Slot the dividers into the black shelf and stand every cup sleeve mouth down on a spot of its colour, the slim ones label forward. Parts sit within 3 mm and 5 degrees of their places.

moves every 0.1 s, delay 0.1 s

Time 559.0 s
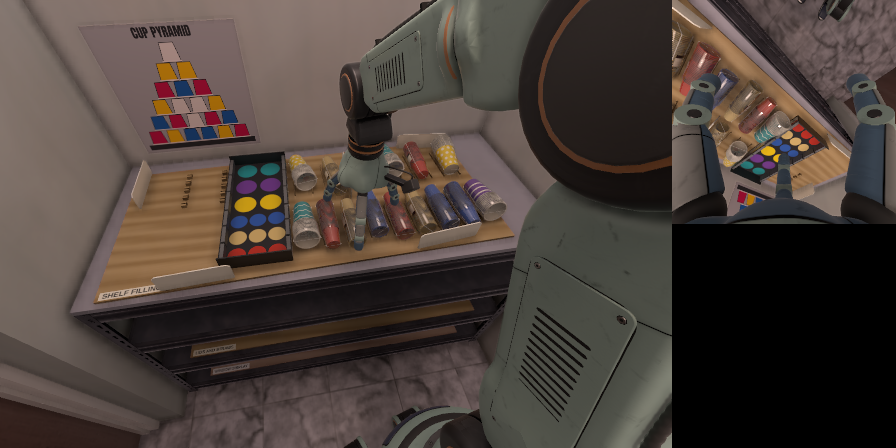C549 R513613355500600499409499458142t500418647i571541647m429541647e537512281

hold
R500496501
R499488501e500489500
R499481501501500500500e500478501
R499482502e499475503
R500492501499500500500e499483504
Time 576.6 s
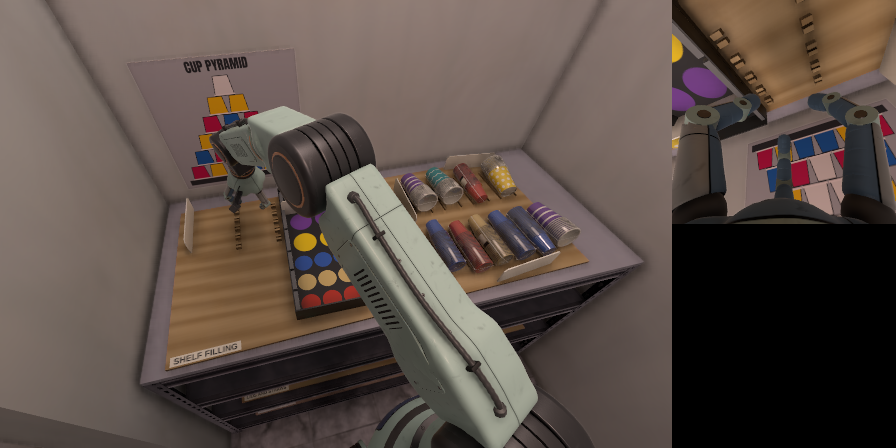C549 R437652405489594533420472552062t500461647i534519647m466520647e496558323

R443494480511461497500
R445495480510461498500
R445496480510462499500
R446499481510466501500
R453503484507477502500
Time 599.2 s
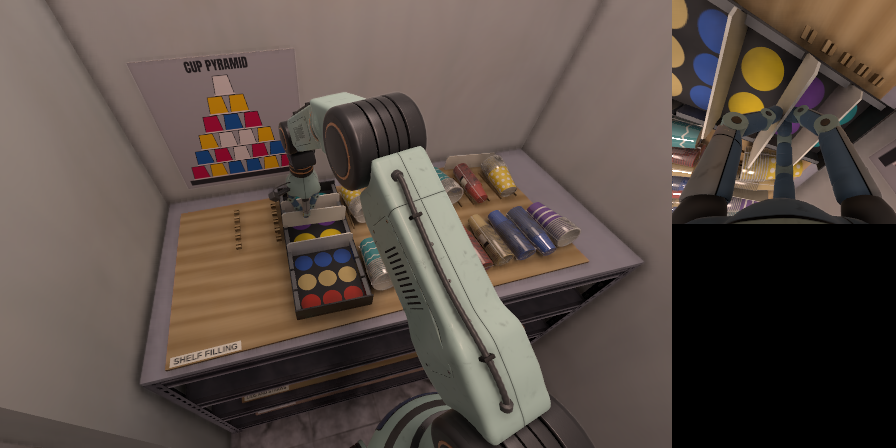C549 R478660400498600500480499598000t500490646i506503646m495503646e512555331

R502504500
R501504500500500499500
R499505500501500497500
R498508499501500497500
R498510499501500497500
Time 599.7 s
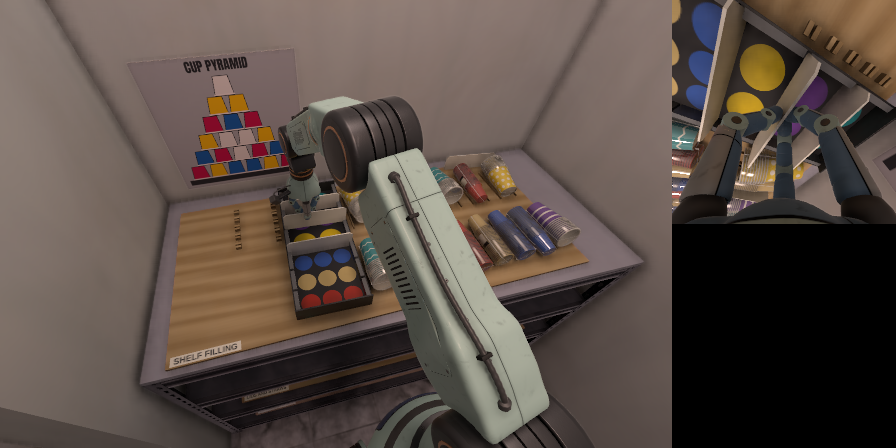C549 R479663400501600501480499598000t500490646i506503646m495503646e511557331

R499509500
R499508500500500499500
R500507500
R500505500
hold
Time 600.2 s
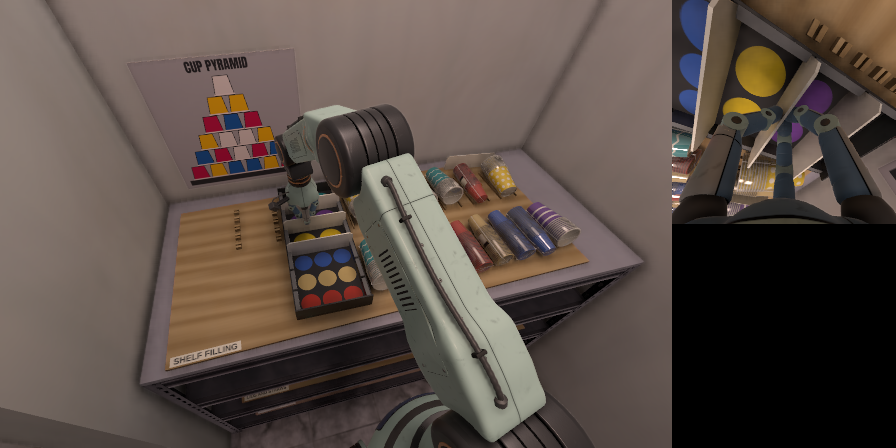C549 R478667400503600501480499598000t500490646i506503646m495503646e509559332

hold
Rt500515491i481489486m519488486
Rt500505497i493496496m507496496
Rt500499500i501500500m499500500
R500499500t500497500i503501500m497501500
R500496500t500496500i504502500m496502500
R500491500t500490500i509505500m490505500
R502481500t500490500i509505500m490505500
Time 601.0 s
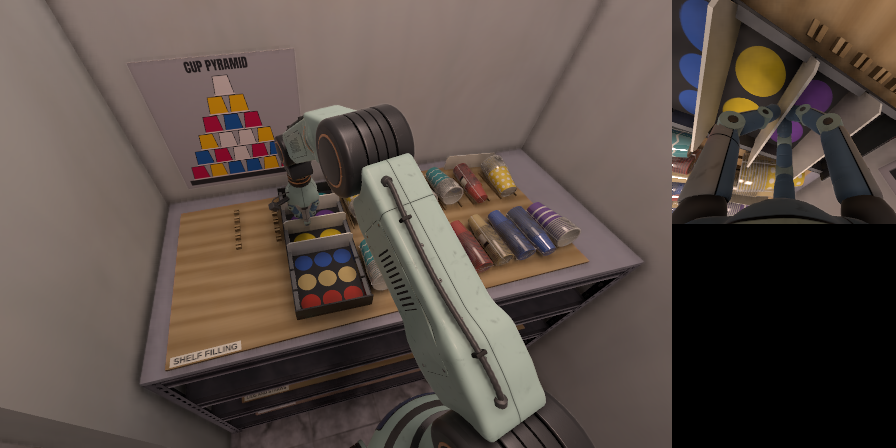C549 R478667400503600501480499598006t500486646i508505646m493505646e510559332

R505472501t500496500
R513463502499500500500
R521455503499500501500
R527452504499500502500
R530453505
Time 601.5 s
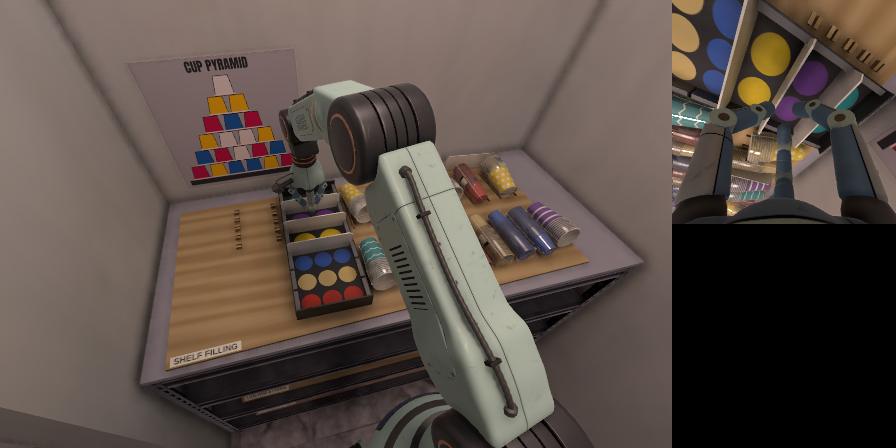C549 R484650401502600501479500598024t500480646i517510646m483510646e515549328

R528459505499500501500
R524467504
R517477503499500500500
R510485502
R504494501
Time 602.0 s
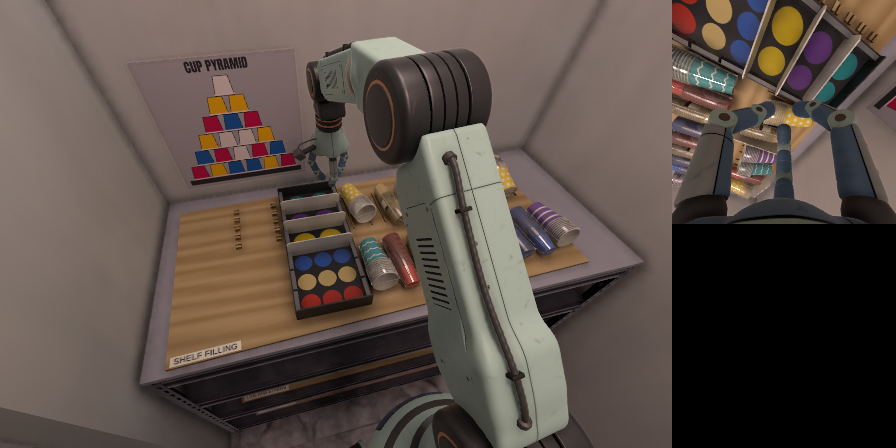C549 R497628403500600500479500598024t500480646i517510646m483510646e524540324

hold
hold
hold
hold
hold
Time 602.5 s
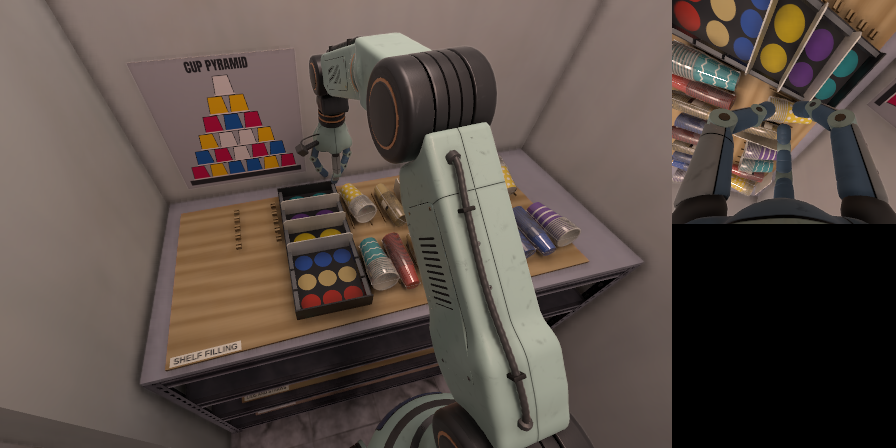C549 R498628403500600499479501598024t500480646i517510646m483510646e524540324

B499499500
B499495500
B498489500
B497483500
B496477500
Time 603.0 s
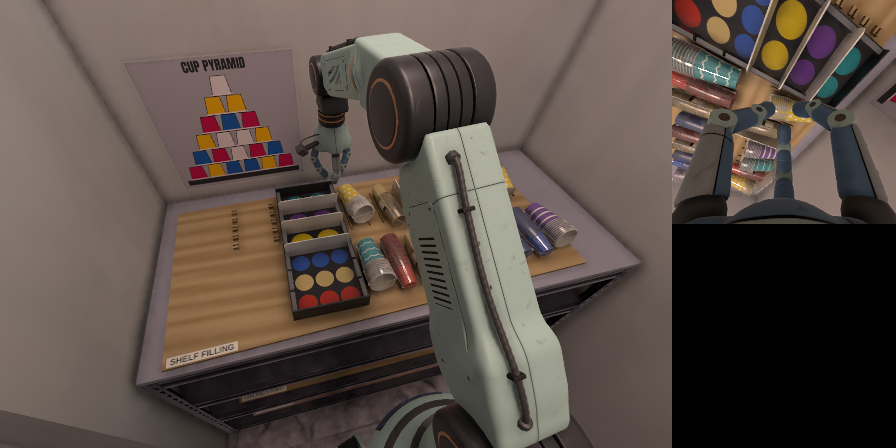C549 R498628403501600499479501598024t500480646i517510646m483510646e523540324

B496473499
B495470499
B494467500
B494465500
B494466499
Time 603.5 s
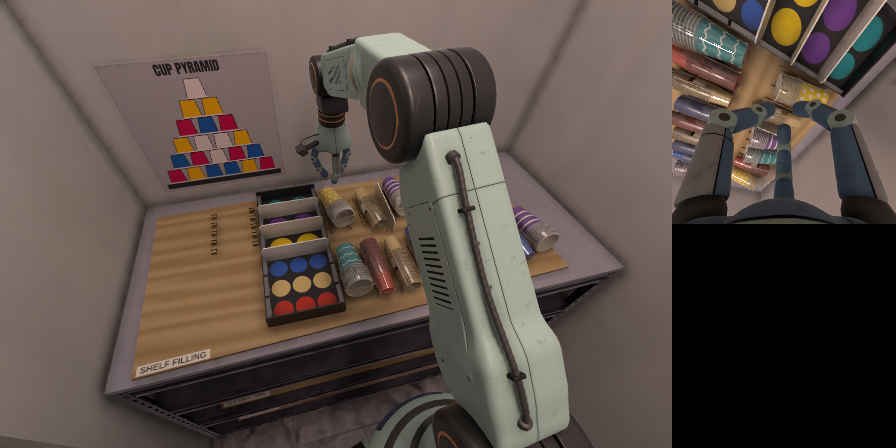C549 R498628403500600499479501598024t500480646i517510646m483510646e524540324

B495467499
B495469500
B495473500
B496477500
B497482500
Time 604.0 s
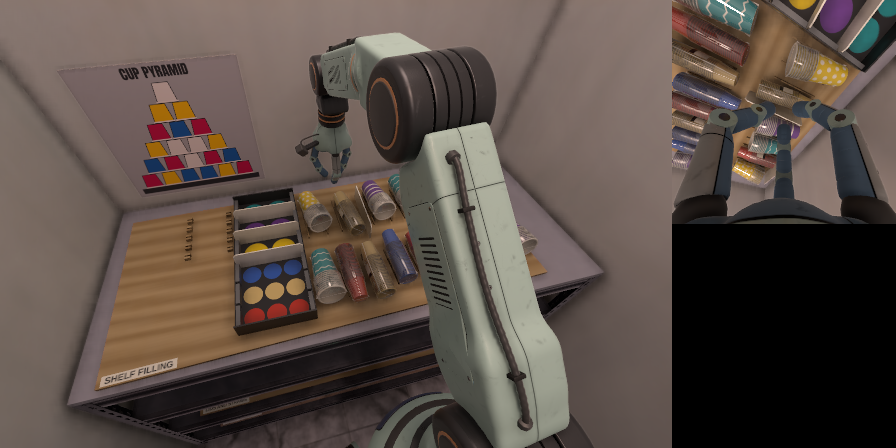C549 R498628403500600499479501598024t500480646i517510646m483510646e523540324

B498489500
B499495500
hold
hold
hold
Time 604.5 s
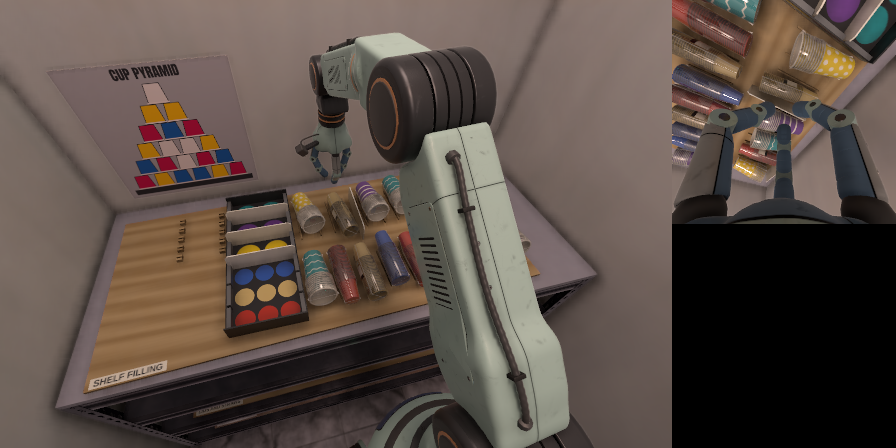C549 R498628403500600499479501598024t500480646i517510646m483510646e524540324

hold
R504503505500503500500
R508507510501508500500
R512511516503521500500
R515513520504535500500
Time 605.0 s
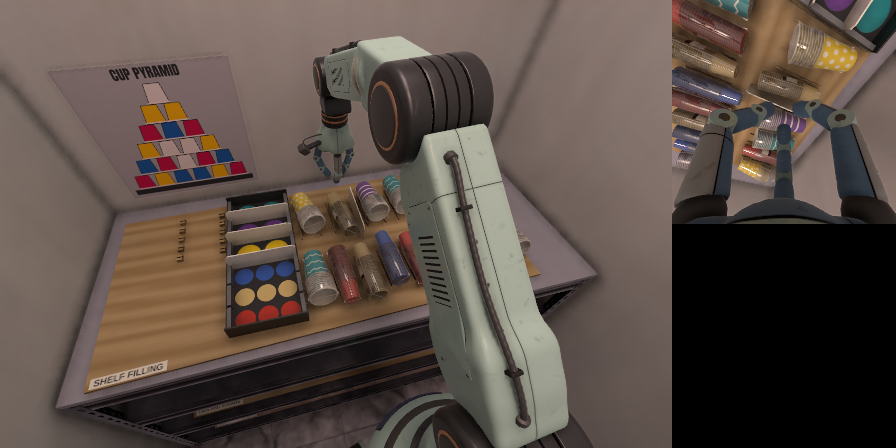C549 R501630407501600501495499600024t500480646i517510646m483510646e525542327

R517515522505546500500
R517517524506551498500
R517517524506553497500
R516519523505553496500
R514521521504550495500
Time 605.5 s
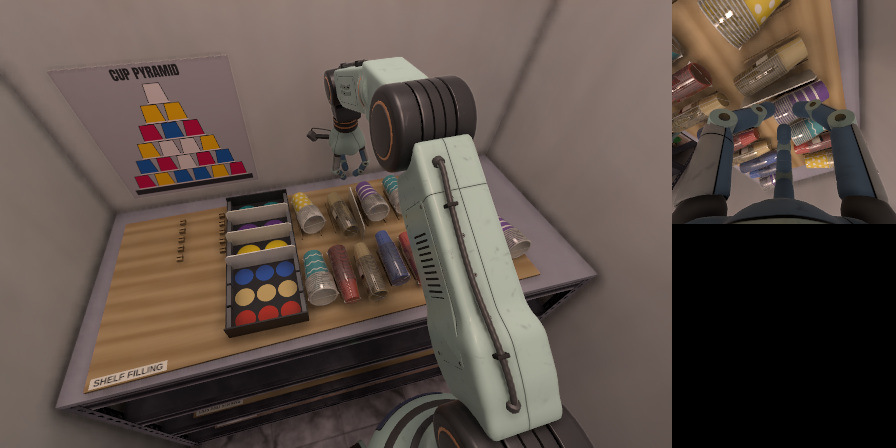C549 R511640420510599506578489562024t500480646i517510646m483510646e525554335

R513524519503544495500
R509526513502529497500
R505524507502512499500
R502517503501504499500
R500510501
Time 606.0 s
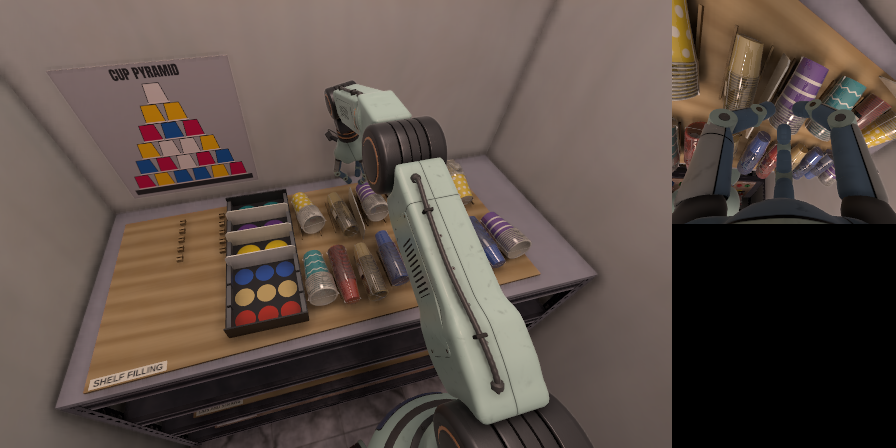C549 R515651426517599503596483521024t500480646i517510646m483510646e525568342

hold
hold
hold
hold
R500505497
R501511493
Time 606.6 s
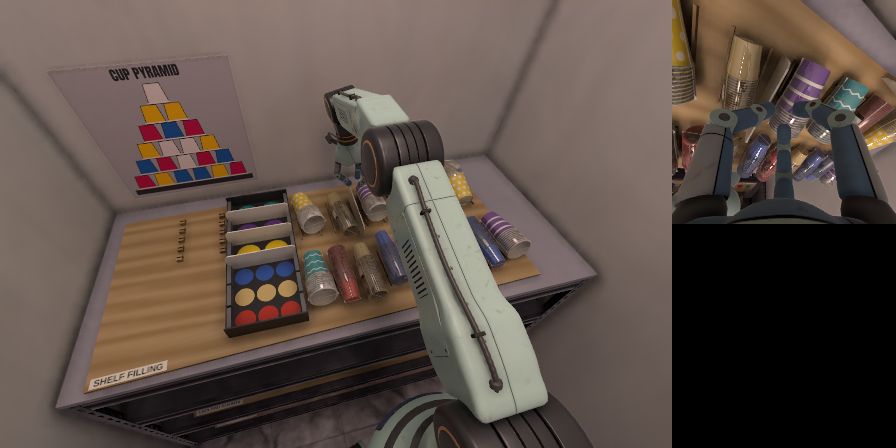C549 R515653426517598503596482520024t500480646i517510646m483510646e524570343

R501520490
R501527488500499501500
R501528491
R501523496
R500516499
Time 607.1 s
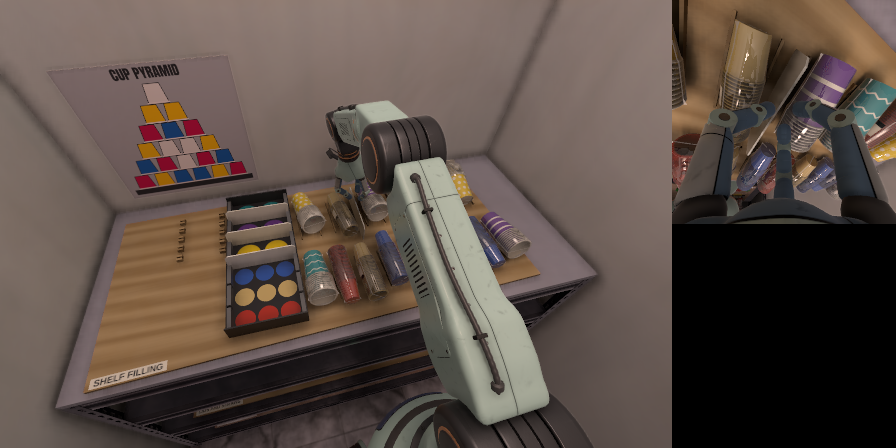C549 R516664421517599503596483521024t500480646i517510646m483510646e524568342

R500510500
R500505500
hold
R500500500
hold
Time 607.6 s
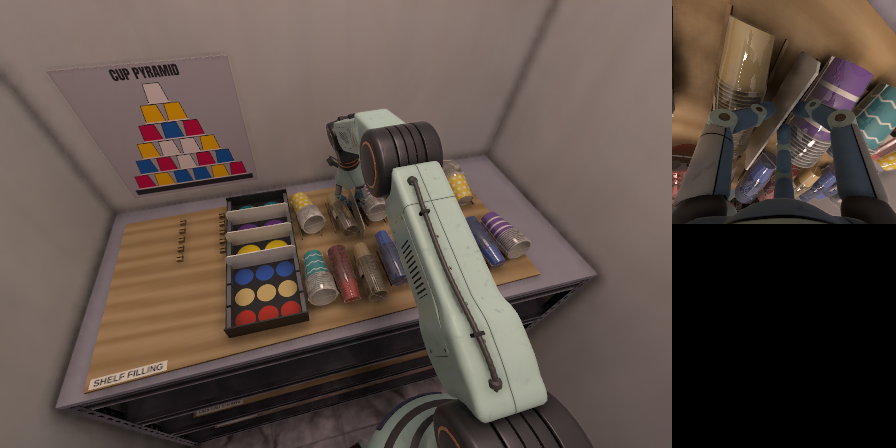C549 R516670421517599503596483521024t500480646i517510646m483510646e524570343

Rt500504500i496498500m504498500
hold
Rt500504500i496498500
Rt500504500i496498500m504498500
Rt500504500i496498500m504498500
Rt500504500i496497500m504498500
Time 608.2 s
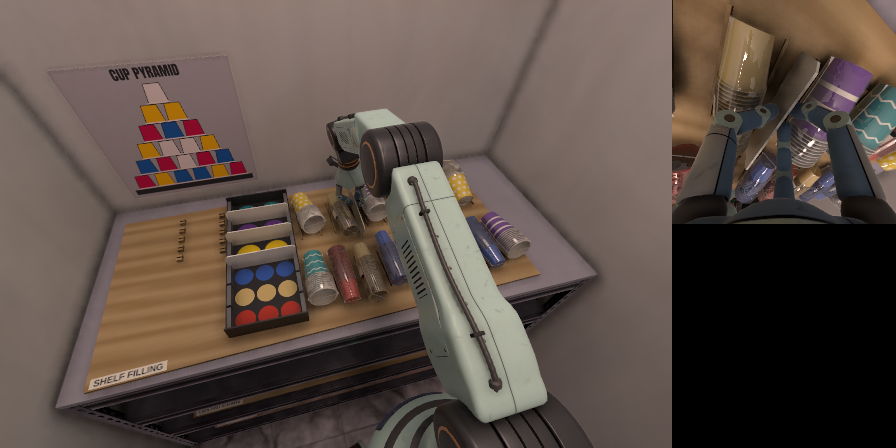C549 R516670421517599503596483521013t500485646i513507647m487508646e524570343

Rt500504500i496497500m504498500
Rt500504500i495497500m504497500
Rt500499500i495497500m504497500
Rt500499500i494497499m504497500
Ri495497499m505497500
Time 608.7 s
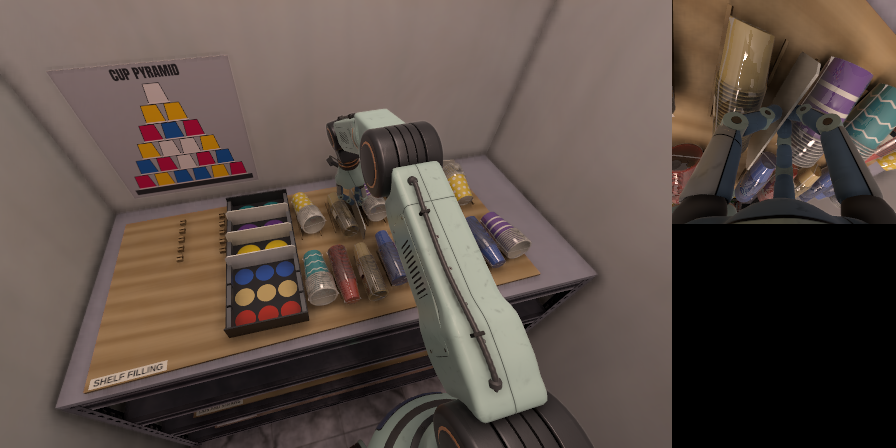C549 R516669421517599503596483521005t500488647i508505648m492505647e524570343

R500501500t500510496i490494493m510494494
R500500500t500518491i481488485m519489485
R500496500t500523486i474485477m525486477
R500489500t500521487m524486479
R500480500t500521487i475485479
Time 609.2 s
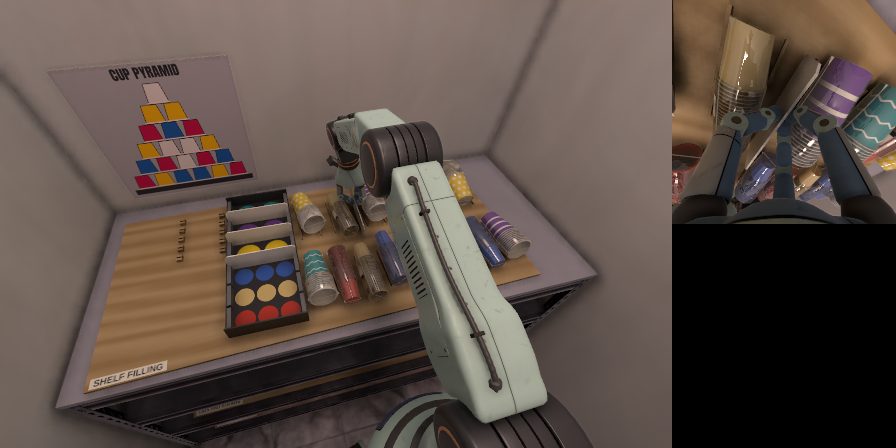C549 R516669421517599503596483521000t500490646i505503646m494503646e524570342

R500471500
R500464499
R500461500
R501470500
R501481500
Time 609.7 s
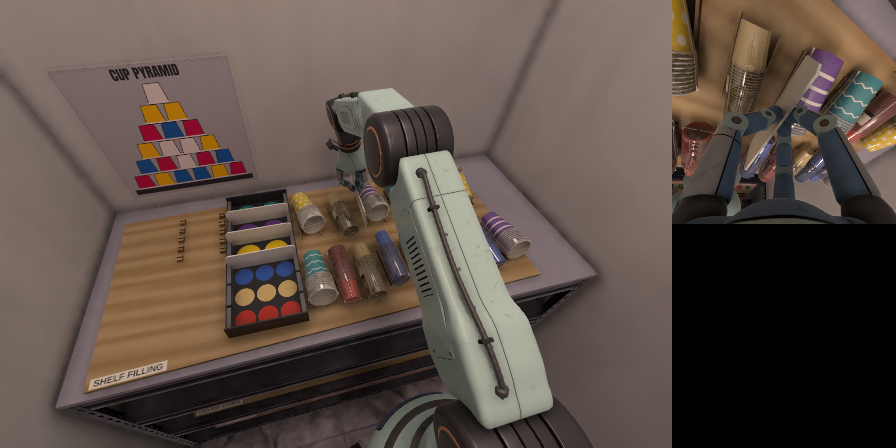C549 R516653421516599503596483521000t500490646i505503646m494503646e525562339

R500492500
hold
hold
R499495499
R496490496500499500500
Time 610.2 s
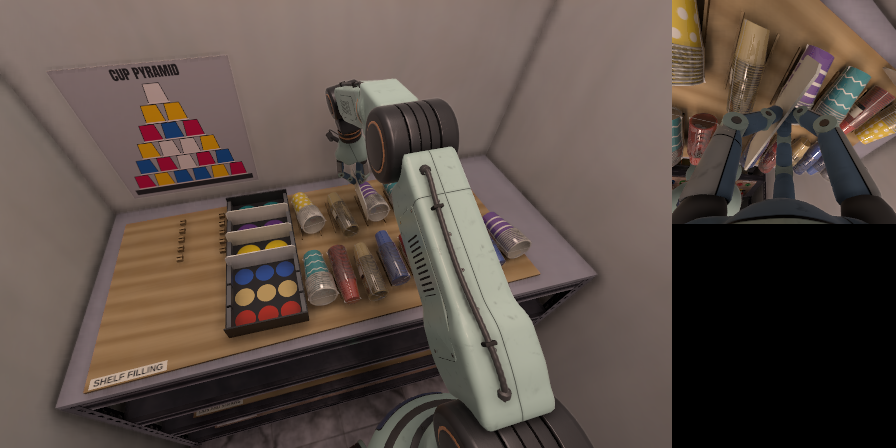C549 R516648421516599503596483521000t500490646i505503646m495503646e525560338

R486490486500496500500
R476494476500492501500
R467496467500483502500
R461498460500474502500
R458499457499469502500
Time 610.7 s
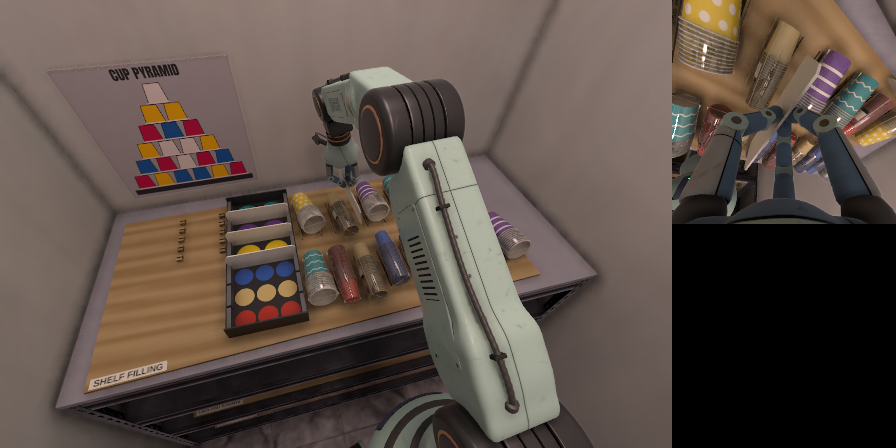C549 R506644411514599506592485535000t500490646i505503646m494503646e522549331

R456500457498466503500
R457501458498466503500
R457502457498465503500
R457502457497465503500
R457503457497465503500
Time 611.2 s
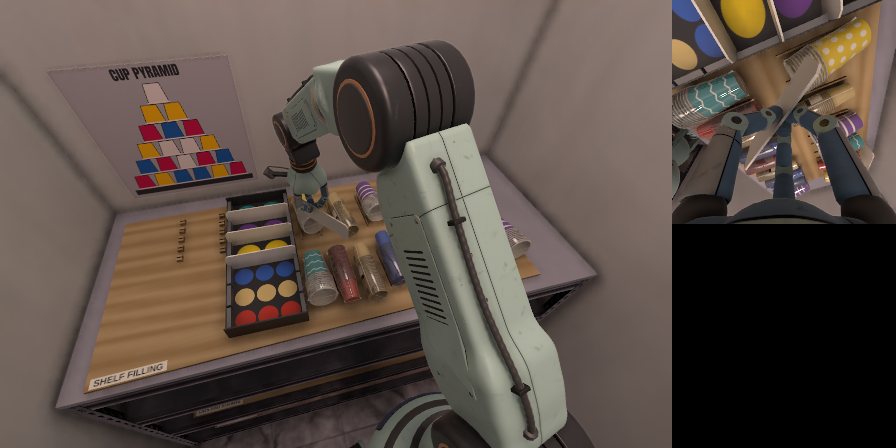C549 R482644388504599511554489583000t500490646i505503646m495503646e515536316

R457504458497465502500
R457505458497466502500
R457506459497469501500
R459509461497474501500
R466513467498483501500
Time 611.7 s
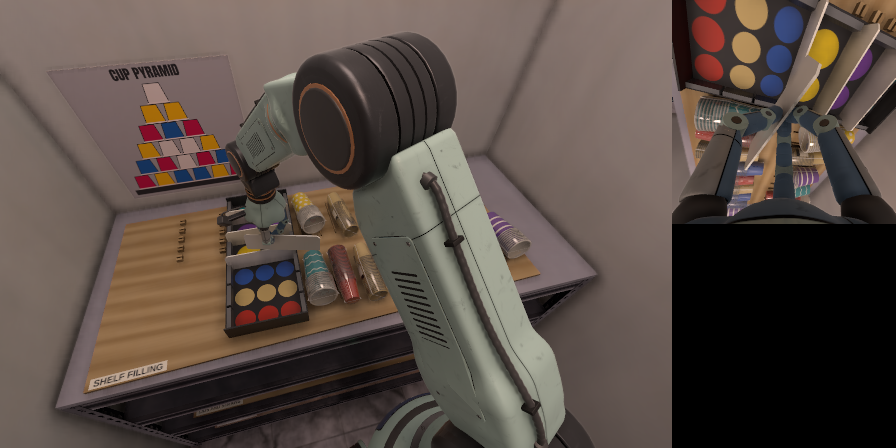C549 R458647364496600505493494600000t500490646i505503646m495503646e507533307

R474515475499492501500
R486515486499497500500
R495515495
R500511500
R501506501
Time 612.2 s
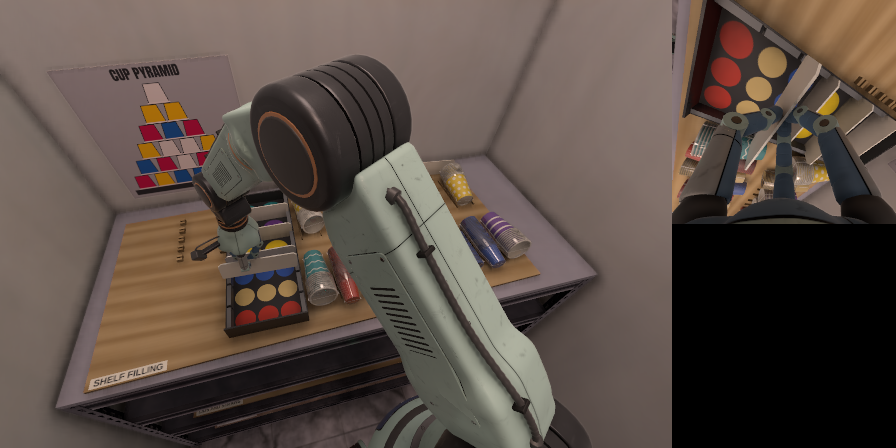C549 R446654353495600503476496597000t500490646i505503646m495503646e499536306

R500503500
R500501500
hold
hold
R500501500500501500500
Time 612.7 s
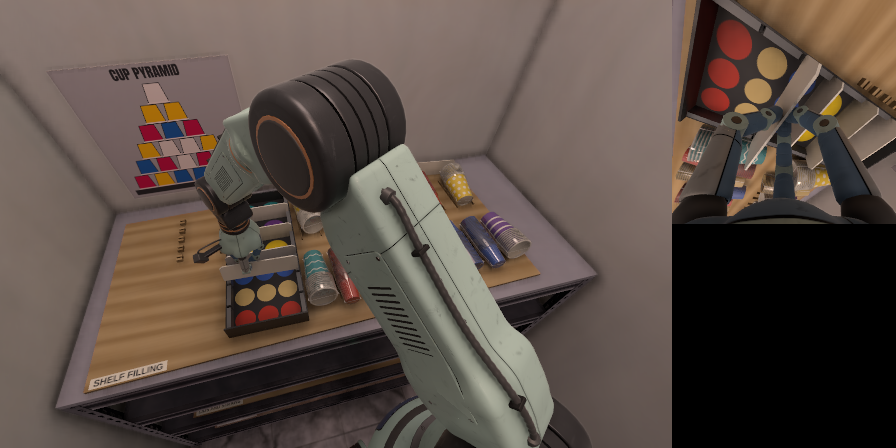C549 R447656353495600502476496597000t500490646i505503646m495503646e499537306

R499504500
R499506500
R500507500
R500507500
R501507501
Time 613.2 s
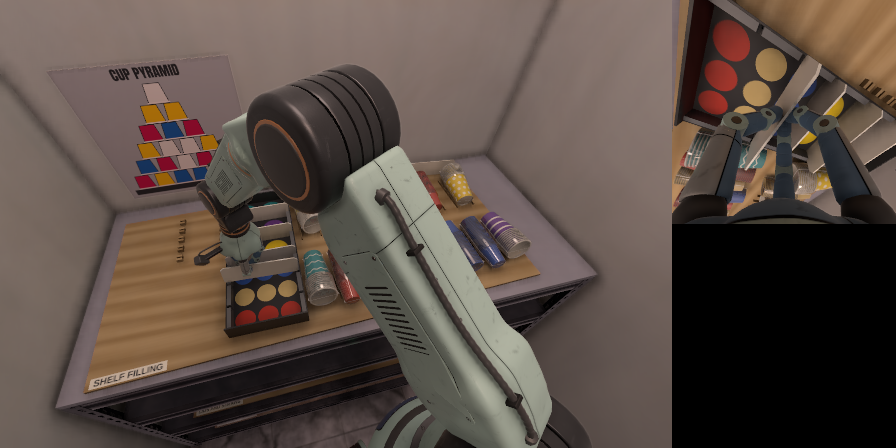C549 R446659353495600502477496597000t500490646i505503646m495503646e498539307

R502505501
R502503500
R501503500500500499500
R499505500501500498500
R498508500501500497500
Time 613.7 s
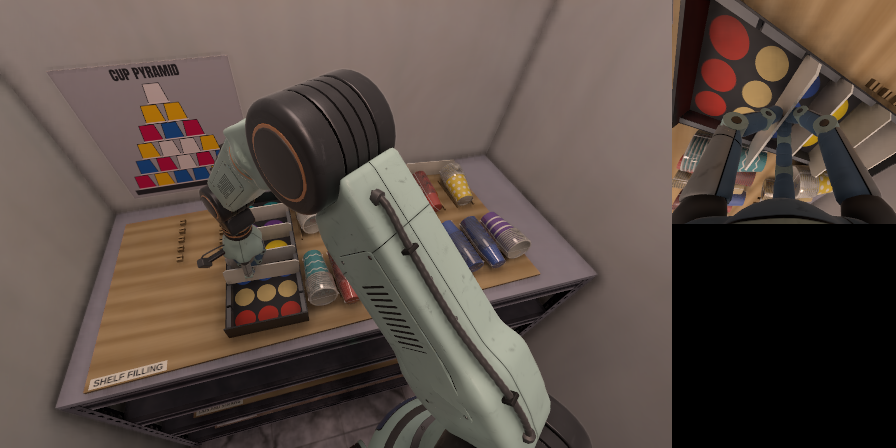C549 R447662353496600503477496597000t500490646i505503646m495503646e497540308

R498510499501500497500
R498510499500500498500
R498508500500500499500
R499507500
R500505500
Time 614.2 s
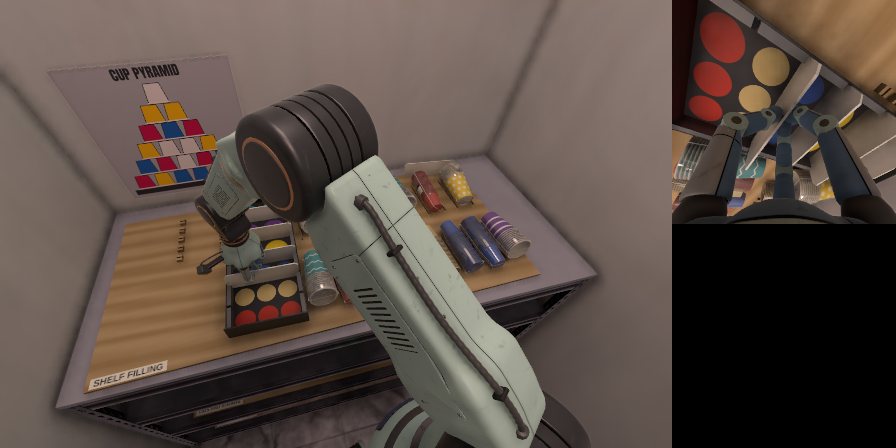C549 R446667353500600503477497597000t500490646i505503646m495503646e494543309

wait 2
Rt500516491i481488485m519489486
R500499500t500506497i493496496m507496496
Rt500499500i501500500m499500500
R499498500t500497500i502501500m497501500
R500494500t500495500i504502500m496502500
R501489501t500485499i516508500m486508500
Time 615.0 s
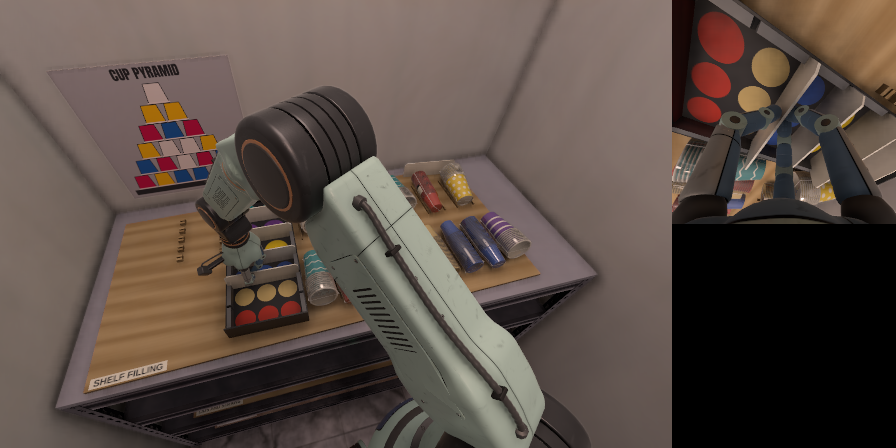C549 R446667353499600504477496597003t500488647i507505647m493505646e494544309

R506483505t500483500i515508500m486508500
R513479511t500490500
R526480523501500500500t500498500i506503500
R539484534502500500500t500502500
R545487540504500499500
